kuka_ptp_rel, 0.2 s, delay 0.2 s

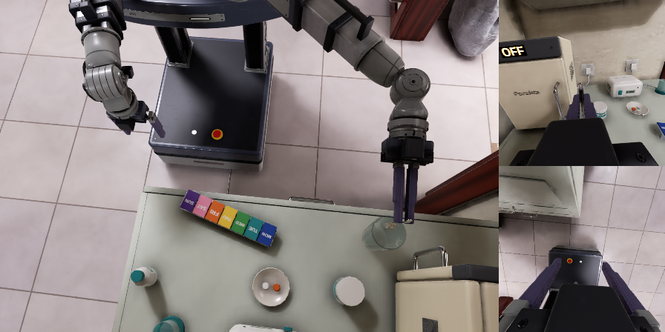R joints -19 11 2 0 -90 19, 441 -36 -16, 0 0 -100, 0 -100 0, 80. L joints 47 65 51 77 -47 -81, 639 546 183, 99 0 -16, 0 -100 0, 7. Torso joints 553. Camera 783 317 831, -31 -8 -95, -11 99 -5

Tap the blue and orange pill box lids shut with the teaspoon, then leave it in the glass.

L: PTP_REL {A1 -1.20, A2 4.7, A3 4.7, A4 -6.55, A5 -0.49, A6 4.94}
L: GRIP(0.0)
